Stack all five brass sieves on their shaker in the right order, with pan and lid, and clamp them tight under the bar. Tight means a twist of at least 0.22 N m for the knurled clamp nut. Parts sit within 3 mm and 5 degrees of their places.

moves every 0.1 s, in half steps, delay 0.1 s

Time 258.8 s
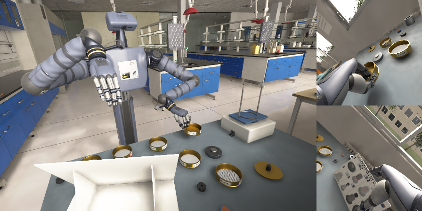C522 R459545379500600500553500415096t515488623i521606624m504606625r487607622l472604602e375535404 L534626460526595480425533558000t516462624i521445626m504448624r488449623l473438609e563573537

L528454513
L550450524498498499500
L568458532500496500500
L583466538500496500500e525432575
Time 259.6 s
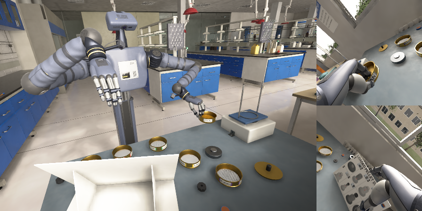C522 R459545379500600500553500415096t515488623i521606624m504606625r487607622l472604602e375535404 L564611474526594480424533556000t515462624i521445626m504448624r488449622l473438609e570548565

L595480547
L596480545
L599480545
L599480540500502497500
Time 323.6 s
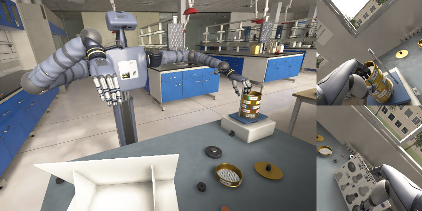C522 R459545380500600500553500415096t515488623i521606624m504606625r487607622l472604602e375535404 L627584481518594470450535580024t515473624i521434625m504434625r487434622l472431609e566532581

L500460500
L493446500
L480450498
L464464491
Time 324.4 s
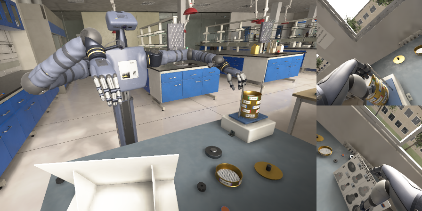C522 R459545380500600500553500415096t515488623i521606624m504606625r487607622l472604602e375535404 L610573476518594471450534580024t515473624i521434626m504434625r487433622l472431609e564529585

L408528446
L419536434500498500500
L431544425502498501500
L441546418
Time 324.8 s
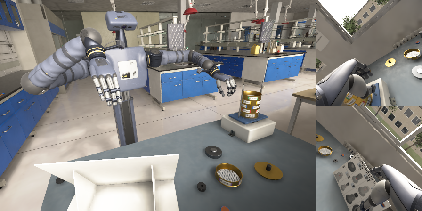C522 R459545380500600500553500415096t515488623i521606624m504606625r487607622l472604602e375535404 L593581463518594471449534579024t515473624i521434626m504434625r487433622l472431609e568534576

L451548415e528536414
L457548412
L463546409
L464550407
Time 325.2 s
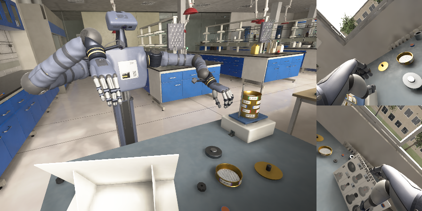C522 R459545380500600500553500415096t515488623i521606624m504606625r487607622l472604602e375535404 L583591444518594472449533580024t515473624i521434626m504434625r487433622l472431609e573543557

L467548406500500500500
L467546406
L465544405500500500500
L465544405
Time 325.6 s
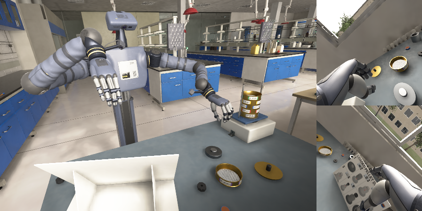C522 R459545379500600500553500415096t515488623i521606624m504606625r487607622l472604602e375535404 L576601423517595472449533580024t515473624i521434626m504434625r487433622l472431609e571553535

L464544407e472534403
L464544407e466528404
L463544409500502500500
L463548411
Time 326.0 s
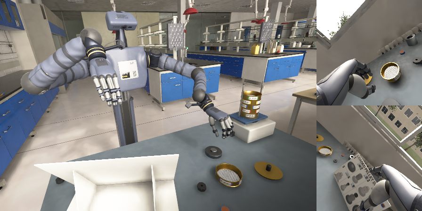C522 R459545379500600500553500415096t515488623i521606624m504606625r487607622l472604602e375535404 L568611403517595473450532580024t515473624i521434626m504434625r487433622l472431609e564560515

L466552418
L471554432
L480552453
L490540476
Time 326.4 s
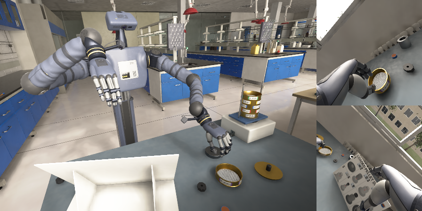C522 R459545379500600500553500415096t515488623i521606624m504606625r487607622l472604602e375535404 L561622388517595473450532580024t515473624i521434626m504434625r487433622l472431609e553566500

L499520492
hold
hold
hold
L502524501e494504495
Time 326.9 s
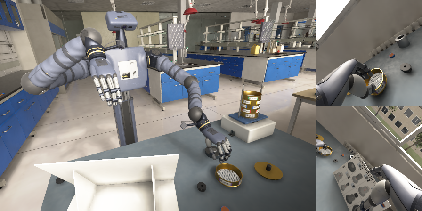C522 R459545380500600500553500415096t515488623i521606624m504606625r487607622l472604602e375535404 L561625387517595472450532580024t515473624i521434626m504434625r487433622l472431609e551567498

L502546501
L500554500
L502552501
L500542500
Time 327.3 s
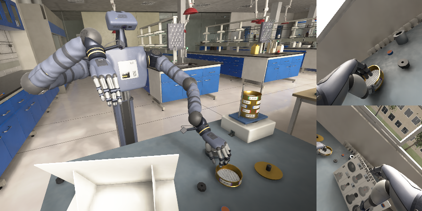C522 R459545379500600500553500415096t515488623i521606624m504606625r487607622l472604602e375535404 L561634387517595472450532580024t515473624i521434626m504434625r487433622l472431609e547571497

L500530500
L500514500
L502504501501500498500
hold
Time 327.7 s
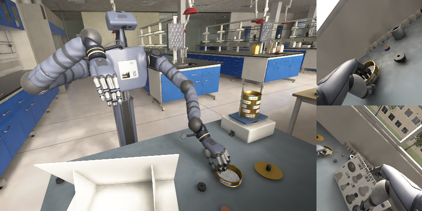C522 R459545379500600500553500415096t515488623i521606624m504606625r487607622l472604602e375535404 L561639387517595472450532580024t515473624i521434626m504434625r487433622l472431609e544573496

hold
Lt500497500i500505499m500504500r500504500l500504500
Lt500496500i500506499r500505500l500505500
Lt500496500i500506500m500505500r500505500
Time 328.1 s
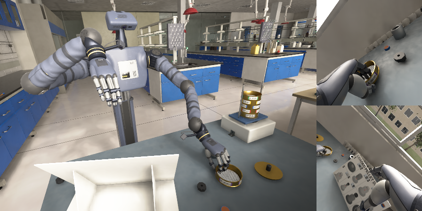C522 R459545379500600500553500415096t515488623i521606624m504606625r487607622l472604602e375535404 L561639387517595473450532580019t515471624i521437625m504437625r487436622l472434609e544573496

Lt500496500i500504500m500505500r500505500l500505500
Li500504500m500505500r500505500l500505500
Lt500497500i500505500m500505500r500505500
Lt500497500i500504500m500505500r500505500l500505500
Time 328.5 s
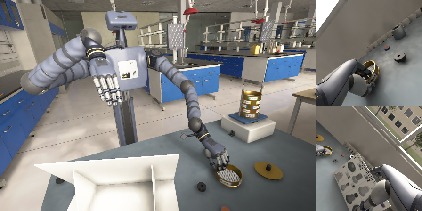C522 R459545379500600500553500415096t515488623i521606624m504606625r487607622l472604602e375535404 L561639387517595473450532580009t516467624i521443625m504443625r487442622l472439609e544573496

Lt499496500i500505500m500505500r500505500l500500501
Lt499496500i500505500m500505500r500505500l500499500
Lt499500500i500503500m501500500r500506500l500501500
Lt501494498i499503498m500500499
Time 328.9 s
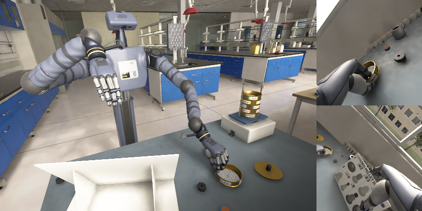C522 R459545380500600500553500415096t515488623i521606624m504606625r487607622l472604602e375535404 L561639387517595473450532580003t515465625i522446626m504448625r487448622l472440609e544573496

Lt501489496i499506497m500501499r501502499l500501500
L499496502t501488496i499505497m500502499r501503499l500501500
L500472500t501488496i500506498m500502499
L500446500t501488496i500507497r500502499
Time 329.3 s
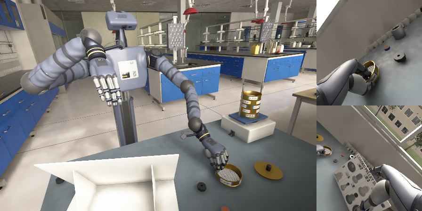C522 R459545379500600500553500415096t515488623i521606624m504606625r487607622l472604602e375535404 L562636387517595473450532580001t516463624i521446625m504449624r487449623l472442609e546572496

L500434500t500491497i500506498r500503498l500501500e532468511
L500440500t500492497l500501500e527470507
L500462500t500490497i499507497e515482503
Lt500488496i499508497l500501500e506494502
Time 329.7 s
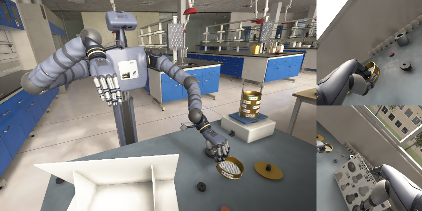C522 R459545379500600500553500415096t515488623i521606624m504606625r487607622l472604602e375535404 L562626387517595473450532580001t516463623i521446625m504449624r487449622l472442609e551567498

Lt500486495i499509496m500501499
Ll500501500
L502494501t500486495i499510496m500502499
L512468511m500502500r501504498l500502500
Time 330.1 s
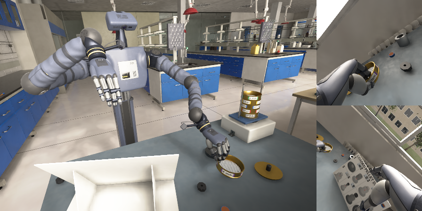C522 R459545379500600500553500415096t515488623i521606624m504606625r487607622l472604602e375535404 L562626387517595473450532581000t516462623i521446625m504450623r487449622l472443609e551567498

L527442524498500499500
L545426540
L555424550e553454556
L560424556
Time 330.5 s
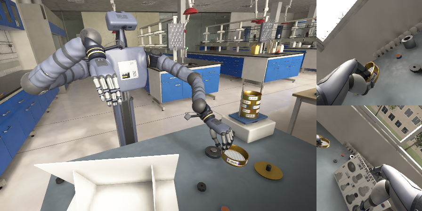C522 R459545379500600500553500415096t515488623i521606624m504606625r487607622l472604602e375535404 L570612395518594472450533580000t516462623i520446625m504450624r487450622l472444610e560560507

L561426559
L563430560500502500500
L564430561t499486495r501503499l501502499
L565430564e531452567
